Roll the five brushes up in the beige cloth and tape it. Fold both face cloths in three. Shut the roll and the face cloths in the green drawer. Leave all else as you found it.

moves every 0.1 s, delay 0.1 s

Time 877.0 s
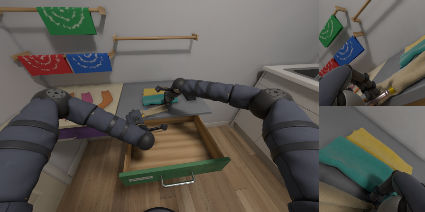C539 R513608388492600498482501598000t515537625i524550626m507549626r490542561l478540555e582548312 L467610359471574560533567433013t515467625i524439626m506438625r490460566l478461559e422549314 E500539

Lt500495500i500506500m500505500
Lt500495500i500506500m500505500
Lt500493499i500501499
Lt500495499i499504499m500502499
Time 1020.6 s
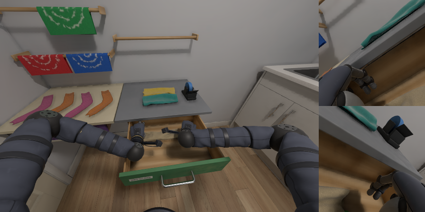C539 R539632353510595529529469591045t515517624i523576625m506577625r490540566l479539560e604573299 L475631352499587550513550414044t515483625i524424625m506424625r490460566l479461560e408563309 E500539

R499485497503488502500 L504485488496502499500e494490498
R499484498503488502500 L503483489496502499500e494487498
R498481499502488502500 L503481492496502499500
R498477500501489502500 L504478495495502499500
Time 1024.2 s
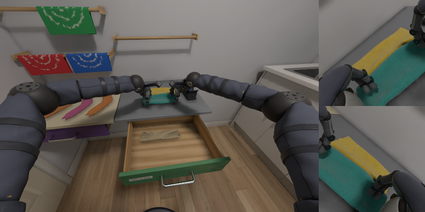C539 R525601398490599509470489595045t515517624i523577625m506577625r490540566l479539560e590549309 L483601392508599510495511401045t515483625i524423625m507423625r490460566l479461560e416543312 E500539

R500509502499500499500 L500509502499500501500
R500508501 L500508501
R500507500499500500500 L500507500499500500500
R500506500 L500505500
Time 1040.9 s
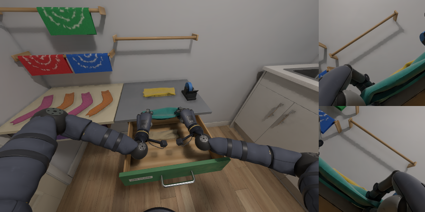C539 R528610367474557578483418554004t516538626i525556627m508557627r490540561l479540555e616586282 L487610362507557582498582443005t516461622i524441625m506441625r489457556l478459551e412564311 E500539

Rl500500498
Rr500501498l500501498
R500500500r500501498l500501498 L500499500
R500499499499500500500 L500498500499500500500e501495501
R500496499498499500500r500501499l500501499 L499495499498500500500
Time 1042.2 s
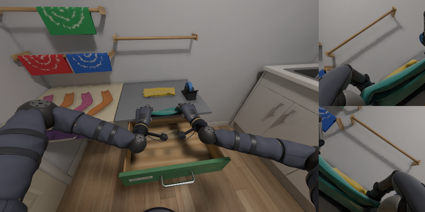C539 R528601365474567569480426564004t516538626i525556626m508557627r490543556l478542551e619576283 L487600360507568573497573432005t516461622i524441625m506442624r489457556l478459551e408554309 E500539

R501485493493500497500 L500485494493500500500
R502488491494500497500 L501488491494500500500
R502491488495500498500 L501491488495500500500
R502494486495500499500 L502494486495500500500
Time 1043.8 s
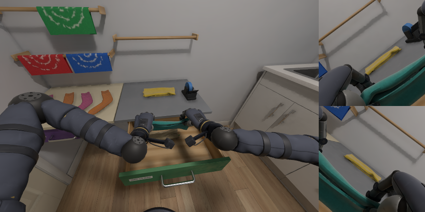C539 R532601342481585549475448582004t516537626i525555626m508556627r490543556l478542551e626566278 L490601337506586551496552414005t516462623i524441625m506442624r489457556l478459551e411551311 E500539

R501514493497500499500 L501513493496500500500
R501514495496500499500 L501514495497500500500
R501515497496500499500 L500515496497500500500
R500515498497500499500 L500515497496500500500
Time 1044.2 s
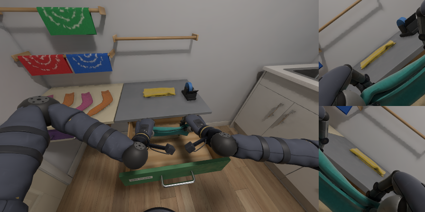C539 R532607339483588544474453584004t516537626i525555626m508556627r490543556l478542551e625568277 L491607334506588547496547412005t516462623i524442625m506442624r489457556l478459551e412555311 E500539

R500516497497500499500 L500515498496500500500
R500515497497500499500 L500515498497500500500
R500513498497500499500 L500514498497500500500e502506500
R500510499497500499500 L500510498e503501501
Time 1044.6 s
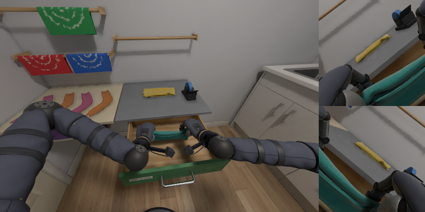C539 R532614338484590540473457586004t516537626i525555626m508556627r490543556l478542551e625570278 L491614333506590542496543410005t516462623i524442625m506442624r489457556l478459551e413558311 E500539

R501507499 L500507498498500500500e500500501
R501504499e500498501 Le500502499
Re500495501 L500500500
hold
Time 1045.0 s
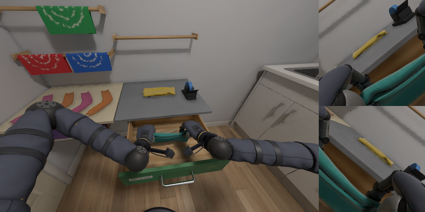C539 R532616337484591538473459587004t516537626i525555626m508556627r490543556l478542551e624569278 L491616332506591540496541409005t516462623i524442625m506442624r489457556l478459551e413558311 E500539

hold
hold
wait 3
R500501501 L499501500
R500503501499500500500 L499503501
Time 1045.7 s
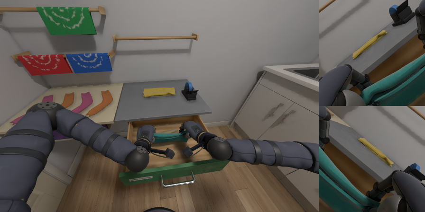C539 R532617338485591538473459587004t516537626i525555626m508556627r490543556l478542551e624570278 L491616332506591540496541409005t516462623i524442625m506442624r489457556l478459551e413559311 E500539

R500506502 L499507502
R500509503499500499500 L499509503499500501500
R500511504499500499500 L499510504
R500511504499500499500 L500510504498500500500
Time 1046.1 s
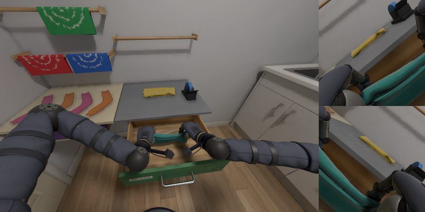C539 R532620339485592537473460588004t516537626i525555626m508556627r490543556l478542551e624571279 L491620333505592540496540408005t516462623i524442625m506442624r489457556l478459551e413561311 E500539

R500511503499500500500 L499511503
R499511503499500500500 L499511503499500500500
R500510502498500499500 L499511502499500500500e500503500
R500509501498500499500 L500510501498500500500e501503500
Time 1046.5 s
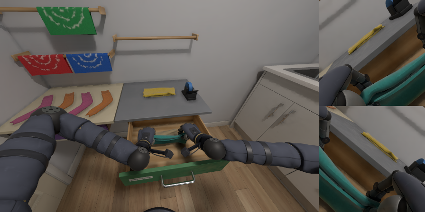C539 R532625340486593535472463588004t516537626i525555626m508556627r490543556l478542551e622573280 L491625335505593537496538407005t516462623i524442625m506442624r489457556l478459551e413563311 E500539

R500509500 L500509500498500500500e501503500
R501510498498500500500 L500509498498500500500
R501509497497500499500 L500509496498500500500
R501508496 L500508495497500500500
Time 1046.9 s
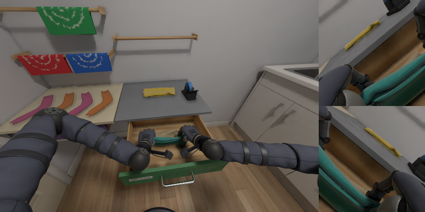C539 R532629339486594532472465590004t516537626i525555626m508556627r490543556l478542551e622574280 L491629334505594535496535406005t516462623i524442625m506442624r489457556l478459551e413565311 E500539

R500506495498500499500 L501506495497500500500
R501506493497500499500 L501505494497500500500
R501505492496500499500 L501505493497500500500
R501505492496500499500 L501506492496500500500
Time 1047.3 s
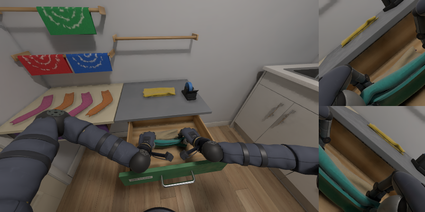C539 R532632336488595528472470591004t516537626i525555626m508556627r490543556l478542551e622575280 L491632331505595530496531405005t516462623i524442625m506442624r489457556l478459551e413567311 E500539

R501505493497500499500 L501505492496500500500
R501505492497500499500 L501505492496500500500
R501505492496500499500 L501505492496500501500e502498502
R501505493496500498500 L501504492497501501500
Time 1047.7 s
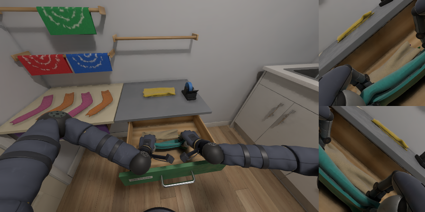C539 R533634333489597523471475592004t516537626i525555626m508556627r490543556l478542551e622575280 L492634327505597524496525403005t516462623i524442625m506442624r489457556l478459551e414568311 E500539

R501504493497500498500 L501504493497500500500
R501504493497500499500 L500505493496500500500
R501504493496500499500 L500504493496500500500
R501504493496500499500 L501504493496500500500
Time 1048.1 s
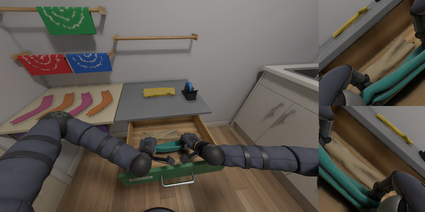C539 R533636330491598519471479593004t516537626i525555626m508556627r490543556l478542551e622575280 L492636325505598520495521402005t516462623i524442625m506442624r489457556l478459551e415568311 E500539

R501504493497500499500 L501504493496500500500
R501505493497500499500 L501504493497500500500
R501504493496500499500 L500504493497500500500
R501504494497500499500 L500504494497500500500
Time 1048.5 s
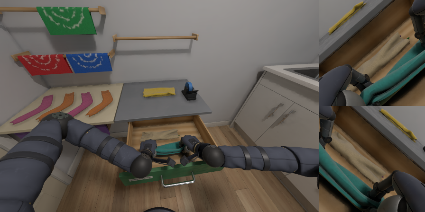C539 R533638326492599513471485594004t516537626i525555626m508556627r490543556l478542551e622575280 L493638321505599515495515401005t516462623i524442625m506443624r489457556l478459551e415570311 E500539

R501503496498500499500 L500503496498500500500
R501502497498500499500e499496503 L500501497498500500500
L500500499
L500500500
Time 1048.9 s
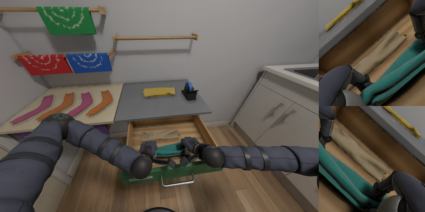C539 R534639325493599511471488595004t516537626i525555626m508556627r490543556l478542551e622574281 L493639320505599512495512401005t516462623i524442625m506443624r489457556l478459551e415570310 E500539

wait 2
R500500499i497490496 L500500499m500505498
R500501498498500500500t501513495i498498498m498497497r500499502l500499501 L500500498498500500500t500496498i499501499m500499500r500500502l500501501
R501501497497500499500t500493498i500513500m499512499r500499503l501499503 L500500496497500500500t499511501i500488501m500487502r500501503l501501503
R501500497497500499500t499478499i500522500m499521499r500498508l501498507 L500500496497500500500t499522502i500483501m500481502r501502508l501502507
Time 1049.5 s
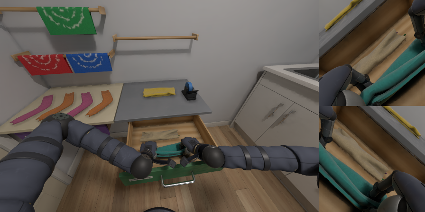C539 R534639324493599509471489595005t515536626i524557626m507557626r490542557l478541551e622574281 L493639319505599510496510401007t516463623i523441625m506441624r490458557l478459552e415570310 E500539

R500500496497500500500t500476499i499517500r500499505l501499504 L500500496497500500500t499523501i500481500m500481500r500501505
R500500496496500500500i499514500m500514500 L501500496496500499500t500514501i500489500m500489500
R500500496496499499500t500495500i500506500m500506500r500500502l500500502 L501500496496500499500t500505500m500496500r500500502l500500502
R500500497497499499500 L500500496497500500500e500496501
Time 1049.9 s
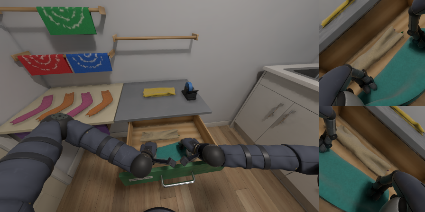C539 R534640323494600504470494595050t515514624i523578626m507578625r490541563l479540556e622573281 L493639317505600505496505400050t515486625i523421626m506421625r490459563l479461558e414570310 E500539

R500501496497500500500t500501500r500500502 L500500496497500500500r500500502
R501500496497500500500r500500502l500500501 L501500496497500500500r500500502
R501500496498500499500 L501500497498500500500
R500500497498500499500r500499501 L500499497498500500500
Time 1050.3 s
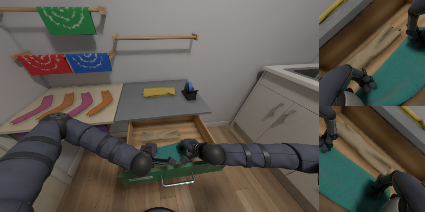C539 R534640321495600500470499595050t515514624i524580626m506580625r490541565l478540559e622572281 L493639315505600501496501400050t515486625i524421626m506420625r490459566l478461559e414570310 E500539

R500500497l501499501 L500499497498500500500
R500499497498500500500 L500499497498500500500
R501499496498500499500 L501500497
R501499497498500499500m500499500 L501500497498500500500
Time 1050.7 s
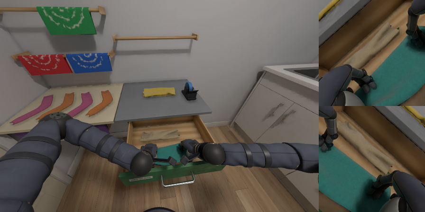C539 R535640319495600497470502595051t515514624i524580626m506580625r490540566l479539560e622572281 L493639314505600498496498400050t515486625i524421626m506420625r490459566l478461559e414569310 E500539

R500500497 L501500497
R500500497498500500500 L500499497498500500500
R500500496
R500499498499500499500 L500500498
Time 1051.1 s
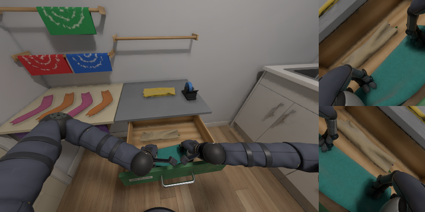C539 R535639318496600494470504595050t515514624i524580626m506579625r490540566l479539560e622571281 L494639312505600495496495400050t515486625i524421626m506420625r490459566l478461559e414569310 E500539

R500500499
hold
hold
hold
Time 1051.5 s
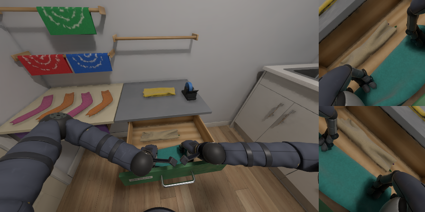C539 R535639318497600494470505595050t515514624i524580626m506579625r490540566l479539560e622571282 L494639312505600495496495400050t515486625i524421626m506420625r490459566l478461559e414570310 E500539

R500499500 L500499500499500500500
R500497500 L500497500
R500495501499500500500 L500495501
R500493502 L500493501
R500492503 L500492501499500500500
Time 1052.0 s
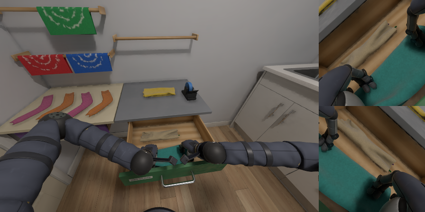C539 R535638318497600493470506595050t515514624i524580626m506579625r490540566l479539560e622570282 L494637312505600494496495400050t515486625i524421626m506421625r490459566l478461559e414568310 E500539

R499492502499500500500 L500493501
R499494502 L500495501
R500496501 L499496500
hold
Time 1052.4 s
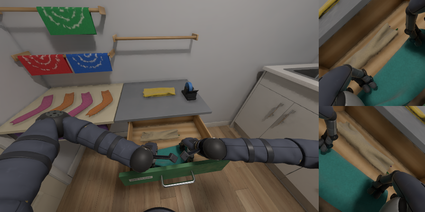C539 R535635319497600492470507595050t515514624i524580626m506579625r490540566l479539560e622569282 L494635313505600493496494400050t515486625i524421626m506421625r490459566l478461559e413567310 E500539

hold
hold
R499500503t500505500i500494500m500495500 L500500502499500500500t500495500i500505500m500505500
R499499505499500499500t500512500i500487500m500488500 L500500504498500500500t500488500i500512500m500512500
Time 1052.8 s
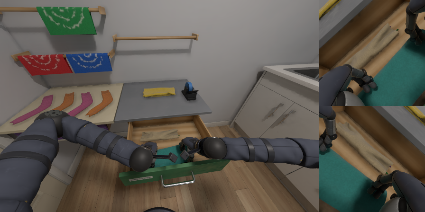C539 R535635319497600492470507595050t515514624i524580626m506579625r490540566l479539560e622569283 L493634313505600493496493400050t515486625i524421626m506421625r490459566l478461559e413567310 E500539

R499499508498500499500t500512500i500487500m500488500 L500499505498500500500t500488500i500513500m500512500e498493501
R499499509498500499500t500511500i500493500m500495500 L499499505498500500500t500489500i500506500
R498499510498500500500t500503500i500495500m500495500e495495507 L499499505498500500500t500496500i500505500m500505500
R498499510498500500500t500503500 L499499506498500500500i500502500m500501500
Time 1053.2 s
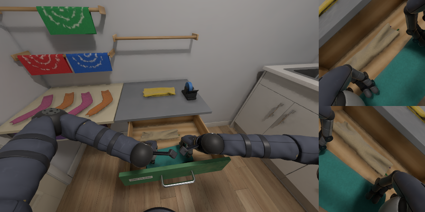C539 R534634322498599489470510595024t515528624i524566626m506567625r490540566l479539560e620567285 L493634315505599490496490401024t515473625i524433626m506433626r490459566l478461559e412564310 E500539

R499500510498500499500t500503499i499496499m500497499 L499500506498500500500t500496499i500505499m500503499r500500499
R499500510498500499500t500502500i500499500m500499500 L499500506498500500500t500498500i500501500m500502500r500501500
R499500509498500499500 L499501505498500500500t500495499i500503499m500503499r500500499
R499502506i500501500 L500502504498500500500t500501500i500499500m501500500r500500501
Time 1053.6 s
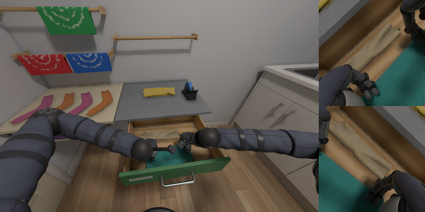C539 R534634326499599486470513595018t515530624i524563626m506564625r490540566l479539560e618566288 L493634317505599487495487401018t515470624i524437625m506436625r490460566l478461559e411564310 E500539

R499505503499500500500 L500504502498500500500t500501500m500499500
R500507501498500500500 L500506501
R500507501498500499500 L500508500499500500500
R500507501 L500508500498500500500
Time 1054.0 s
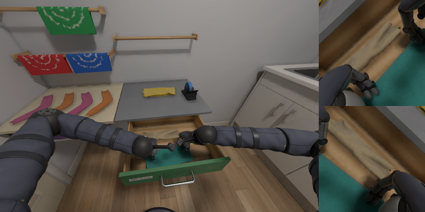C539 R534636328500599484470516594019t515530625i524564625m506564626r490540566l479539560e617567289 L493636318505599485496485401019t515470624i524436625m506436625r490460567l478461559e411565310 E500539

R500506501499500500500 L500506500
R500505500499500500500 L500504500499500500500
L500502500
hold
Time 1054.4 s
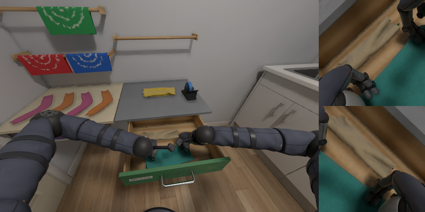C539 R533639328500598482470517594019t515530625i524564625m506564626r490540566l479539560e616568289 L493638318505598482496483402019t515470624i524436625m506436625r490460567l478461559e411566310 E500539

hold
R500500498 L500500499
R500500496 L500500497
R501500494499500500500 L501500495499500500500
R501500493 L501500495
